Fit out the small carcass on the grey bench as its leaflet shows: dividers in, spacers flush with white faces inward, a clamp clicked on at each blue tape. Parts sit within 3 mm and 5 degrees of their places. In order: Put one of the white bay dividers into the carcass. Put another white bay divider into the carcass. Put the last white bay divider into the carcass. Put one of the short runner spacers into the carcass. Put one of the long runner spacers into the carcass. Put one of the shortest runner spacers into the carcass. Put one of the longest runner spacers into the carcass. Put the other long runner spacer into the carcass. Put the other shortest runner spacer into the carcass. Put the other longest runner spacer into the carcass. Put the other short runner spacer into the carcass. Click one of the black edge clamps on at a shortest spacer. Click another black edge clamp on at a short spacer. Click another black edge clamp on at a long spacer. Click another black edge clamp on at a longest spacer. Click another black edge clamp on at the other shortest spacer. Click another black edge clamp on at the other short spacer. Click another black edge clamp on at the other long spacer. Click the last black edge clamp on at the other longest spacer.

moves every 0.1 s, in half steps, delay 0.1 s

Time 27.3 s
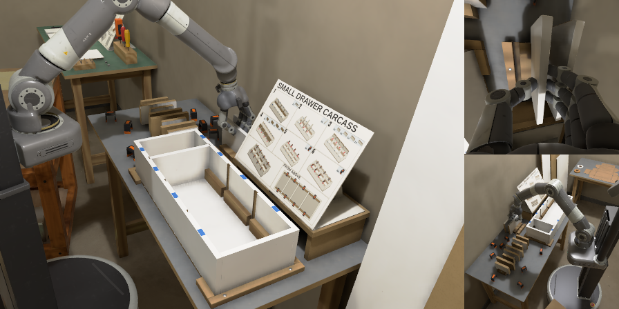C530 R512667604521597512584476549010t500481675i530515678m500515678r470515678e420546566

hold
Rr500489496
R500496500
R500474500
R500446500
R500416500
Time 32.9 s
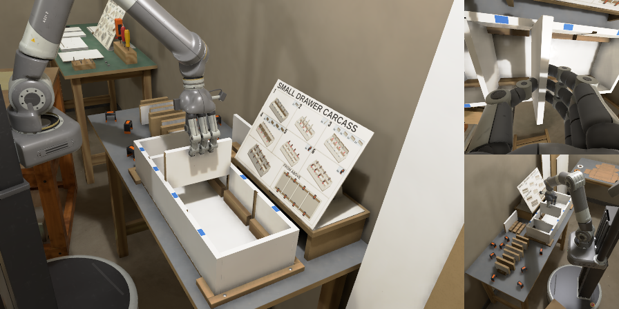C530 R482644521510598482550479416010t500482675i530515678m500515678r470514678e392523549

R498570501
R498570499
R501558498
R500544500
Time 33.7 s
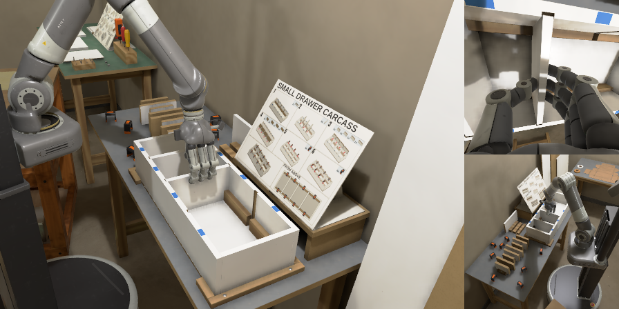C530 R482667521510598482550479416010t500482675i530515678m500515678r470514678e406531553

Rt500498500i500502500m500502500r500502500
Rt500497500i500503500m500504500r500503500
Rt500496500i500504500m500504500r500504500
Rt500495500i500506500m500505500r500506500
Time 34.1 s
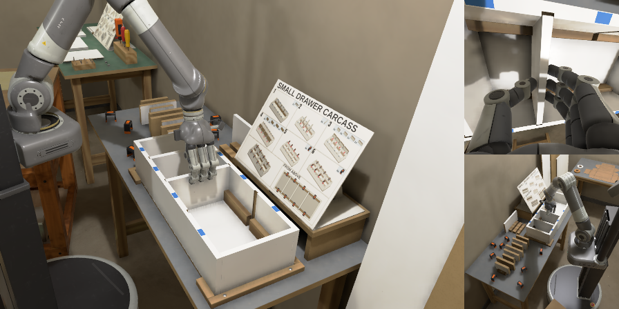C530 R482667521511598482550479416016t500478675i530517678m500518678r470517678e406531553

hold
Rt500499500m500503500
hold
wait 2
R499472502
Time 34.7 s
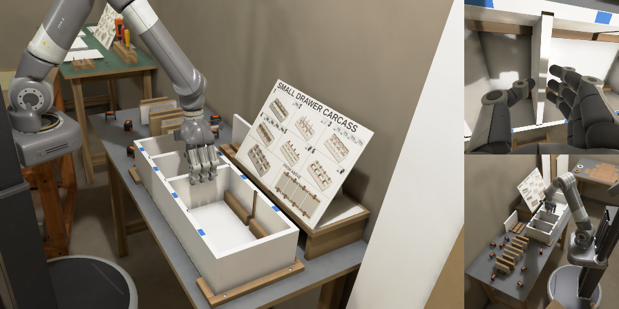C530 R482667521511598482550479416024t500475675i530523678m500522678r470522678e406531553

R501444504
R502430515498494499500
R502432530500486500500
R505456551499476502500
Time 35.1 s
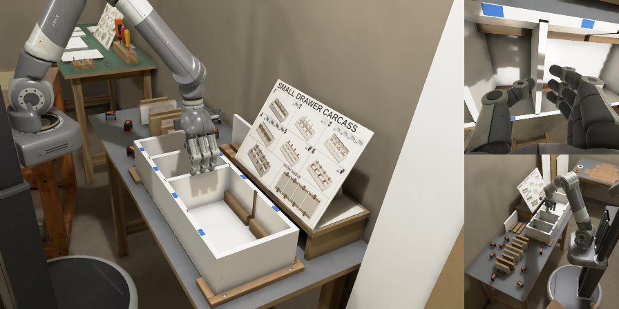C530 R482657522512598482551478417024t500475675i530523678m500522678r470522678e400527552

R507482568499468502500t500499500i500499499
R510496577498464499500t500503499i500497499m500499500r500498500
R508498579498464499500t500501500i500499500r500499500
R506496576500464500500t500505499i500497500m500498500r500498500
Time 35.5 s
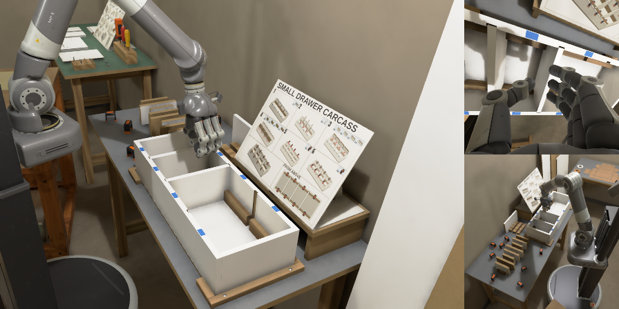C530 R484651536515598484569478431024t500475675i530522678m500522678r470522678e394525553

R510496577502464501500t500510497i500495498m500495498r500495498
R513498576500464500500t500499501i500501500m500500501r500501500
R517500575501462498500m500501501
R521500576502462499500t500495502i500503501r500503501
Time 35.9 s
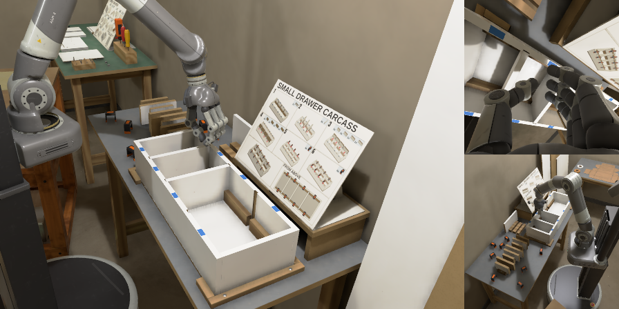C530 R486650554519597488585478453015t500481674i530518677m500519677r470519677e393525555

R526500573500464500500
R533500571500464500500
R537502572502464499500
R542504569502464499500
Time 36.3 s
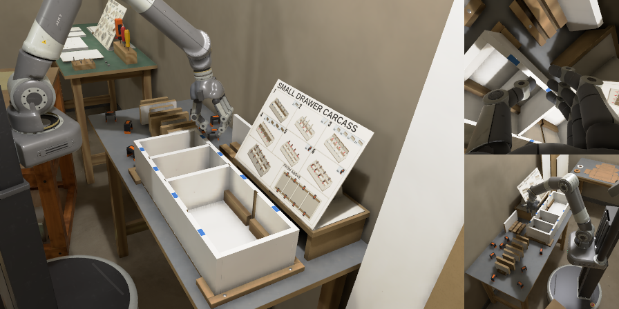C530 R492650570522597494595478480021t500477676i530521678m500521678r470521678e397527558

R546504566501464498500
R552506568501464498500
R554506568502464499500
R555506566502464499500
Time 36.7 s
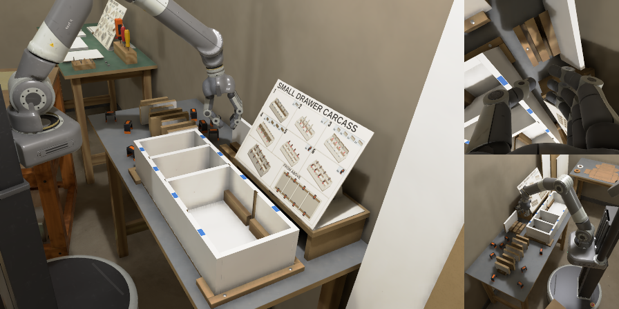C530 R503651586523597501597477507021t500477676i530521678m500521678r470521678e406533562

R555506564502462499500
R557506567501462498500
R555506564501466498500
R542504551502474499500
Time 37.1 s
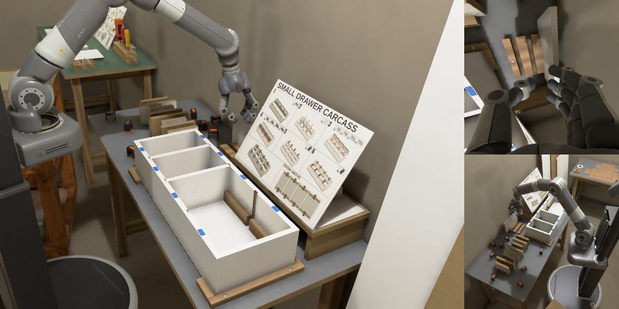C530 R515652601522597508591477534021t500477676i530521678m500521678r470521678e417542565

R529502532502480499500
R516500517
R506500508501496498500
R501500502
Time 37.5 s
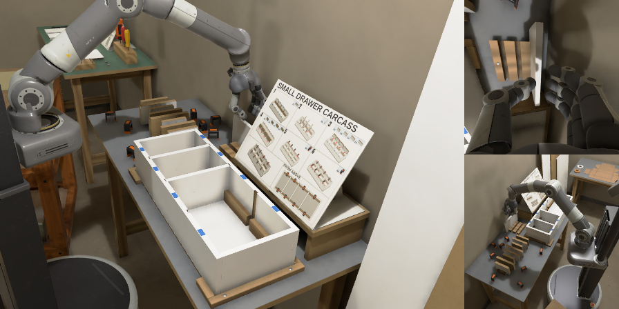C530 R522653610520597511585477548021t500477676i530521678m500521678r470521678e424549566

hold
hold
hold
R500518500
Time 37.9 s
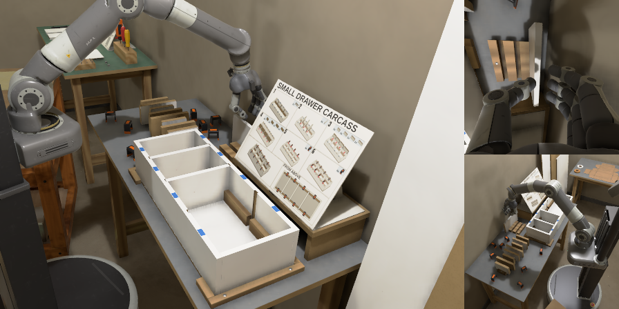C530 R522653610521597512584476549021t500477676i530521678m500521678r470521678e424549566

R498536499e512510495
R498546499
R500544500t500504500i500497500m500495500r500496500
R498542501t500505500i500496500m500494500
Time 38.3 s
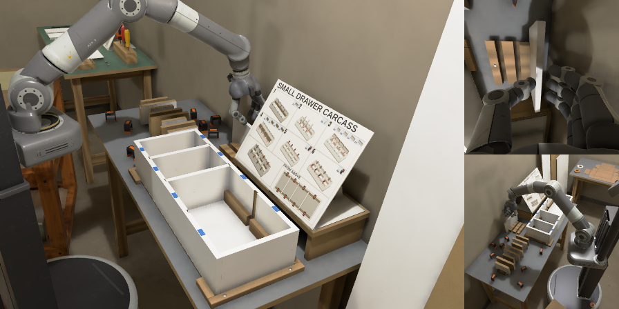C530 R522660610521597512584476549021t500477676i530521678m500521678r470521678e426551566

R498534501i500496500r500495500
R500520500t500505500i500496500m500494499r500495500
R500506500t500499500i500496500m500499499r500495500
R500502500t500501500i500501500m500498499r500499500
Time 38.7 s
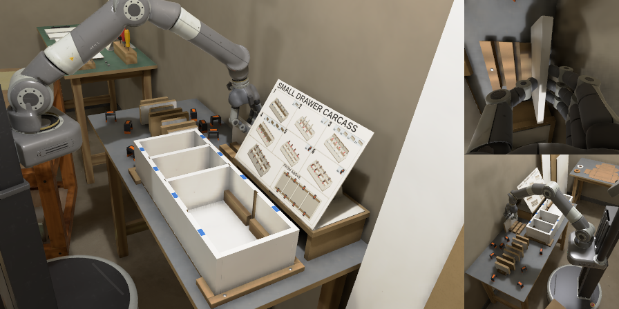C530 R522667610521597512584476549013t500481676i530517678m500516679r470517678e428554567

R500504500t500508497i500497499m500495498r500497498
Rt500517493i500494497m500491497r500494497
Rt500522490i500490496m500488496r500490496
Rt500520491i500490496
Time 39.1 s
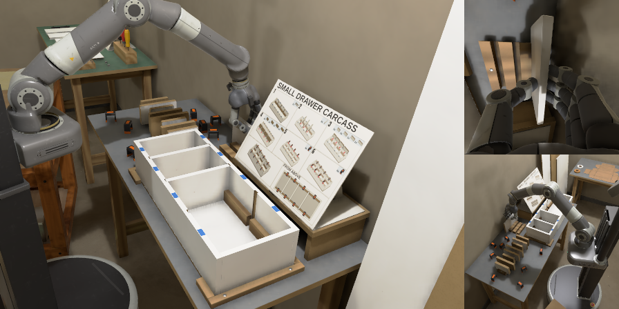C530 R522667610521597512584476549011t500481676i530517678m500516678r470516678e428554567

hold
R500494500r500490496
R500472500
R500442500
R499412498
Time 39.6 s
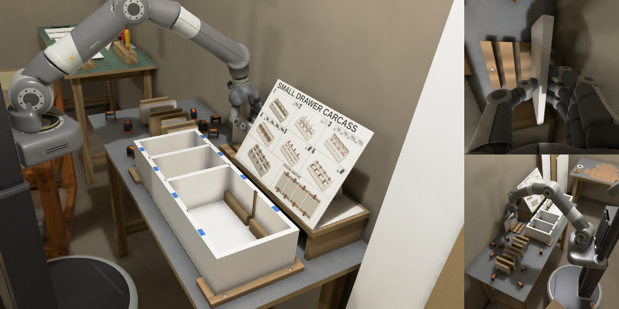C530 R522666610521597512584476549010t500483675i530516677m500515678r470516678e427553566

R499394498
R497388497500502500500
R491392494500506500500
R477406479499514502500
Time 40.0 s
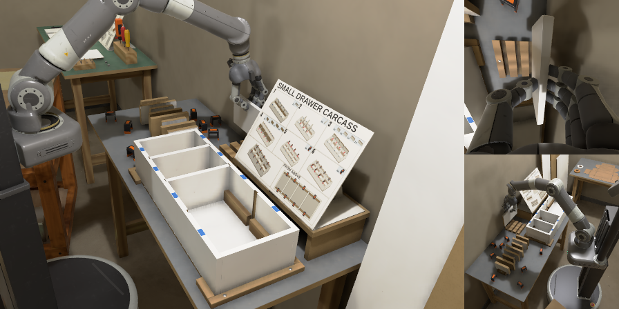C530 R521641610522597512584475547010t500483675i530516677m500515678r470515677e421545564

R460424462499524502500
R447452451499532502500
R442476447499536502500
R440492445499538502500
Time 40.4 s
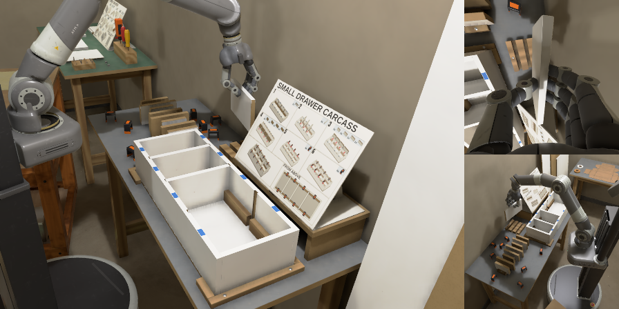C530 R512627601523597508592476530010t500483675i530516677m500515678r470515677e409535561

R443496441499538502500
R447496436499538504500
R453496429497536503500
R461500423497536503500
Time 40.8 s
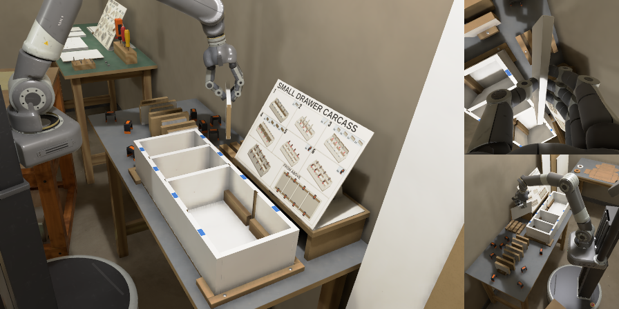C530 R500626587523597501597477502010t500483675i530516677m500515678r470515677e397527557

R468500417499538502500
R477500407499538502500
R484500398499536502500
R493500395499534502500
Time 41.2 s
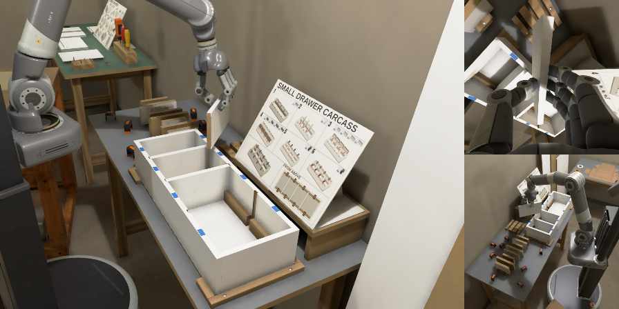C530 R494627567521598494594478474010t500483675i530516677m500515678r470515677e390523553

R503498395499532502500
R510500395499530502500
R514500394499528502500
R514500394499528502500
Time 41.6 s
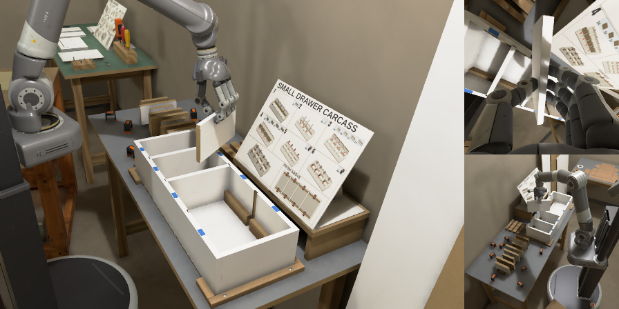C530 R494627547519598490586479454010t500483675i530516677m500515678r470515677e390522548

R515500396499528502500
R516498395500528500500
R516500395500528500500
R514502394498528499500
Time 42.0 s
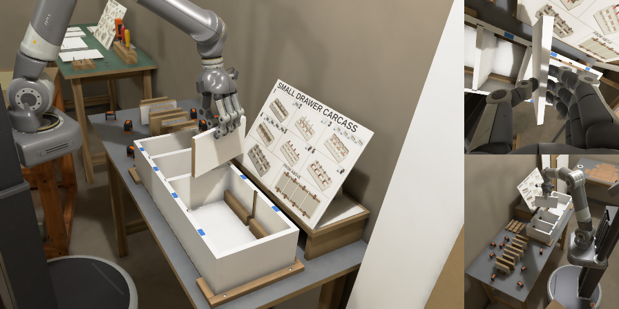C530 R498627520515598487573480434010t500483675i530516677m500515678r470515677e396524545

R516504395498526499500
R515506396500526500500
R515508398500526500500
R512506418500522500500
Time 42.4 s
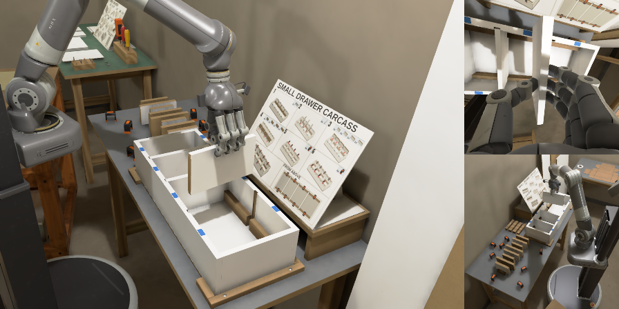C530 R501629496511598484558481420010t500483675i530516677m500515678r470515677e405529541

R507504444500516500500
R503500472
R501498490499502498500
hold
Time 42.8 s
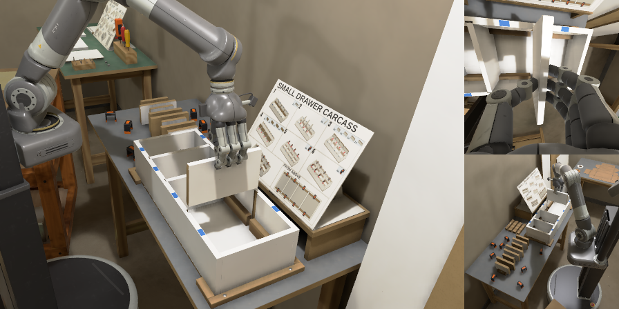C530 R503630485509598484550481415010t500483675i530516677m500515678r470515677e411533537

hold
hold
R500498500
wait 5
R498498499
hold
hold
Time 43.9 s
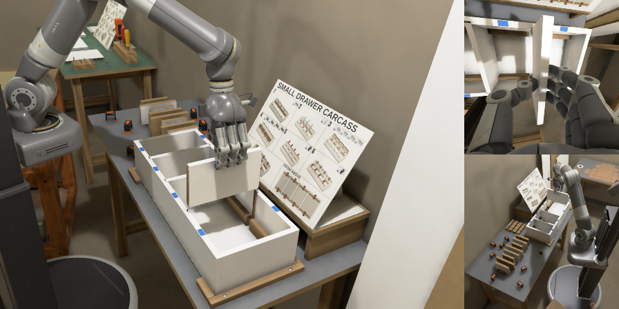C530 R503630485510598483549480415010t500483675i530516677m500515678r470515677e411532537

hold
R498510501
R496520501501500498500
R496520499501500496500
R496514499
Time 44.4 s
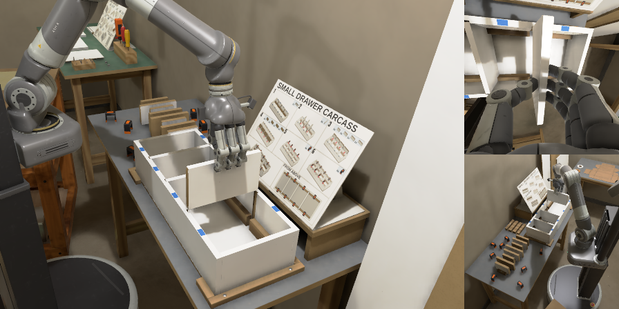C530 R502633485510598483549480415010t500483675i530516677m500515678r470515677e411533537

R496510499
R498508499
R501510502499498502500
R503514503497500503500
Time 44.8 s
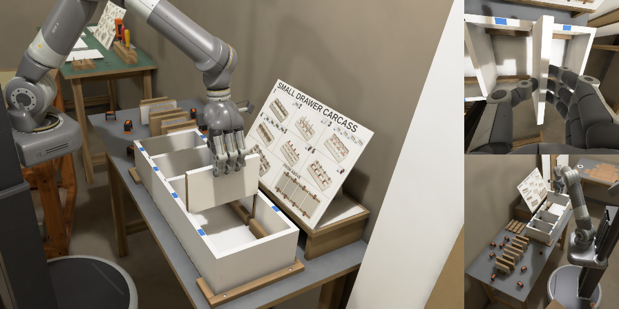C530 R502636485511598484549480415010t500483675i530516677m500515678r470515677e411533537

R503510503497500503500
hold
hold
hold
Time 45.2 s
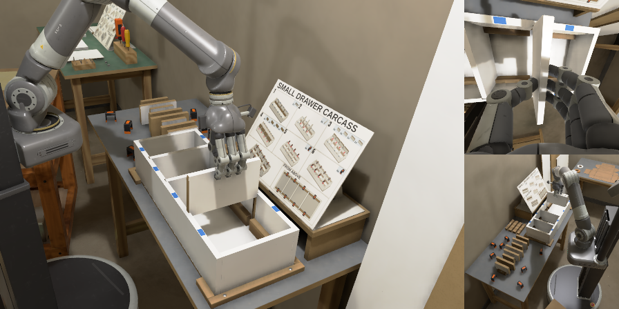C530 R503638485510598482550480416010t500483675i530516677m500515678r470515677e413534538

hold
R498518499
R498542499
R500560500e519516491
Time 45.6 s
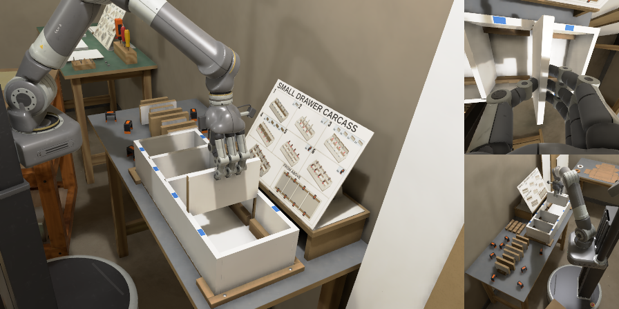C530 R502640485510598482550480416010t500483675i530516677m500515678r470515677e414534538

R499566498
R499568498
R498570499
R498560499
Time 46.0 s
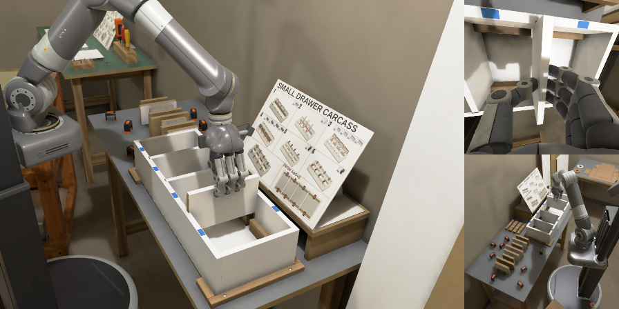C530 R503654485509598483550480416010t500483675i530516677m500515678r470515677e419539536

R498546499
R498534499
R498526499t500515494i500493498m500491497r500493498
R498512499t500505498i500498499m500497499r500498499
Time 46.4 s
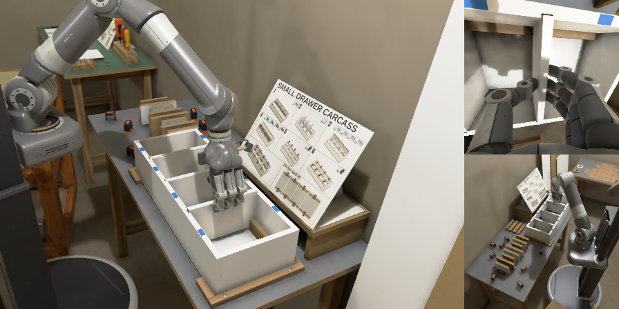C530 R503666485509598483550480416009t500483675i530516677m500515678r470515677e423543536

Rt500499500i500501500m500501500r500501500
Rt500498500i500502500m500502500r500502500
Rt500497500i500503500m500503500r500503500
Rt500496500i500504500m500504500r500504500
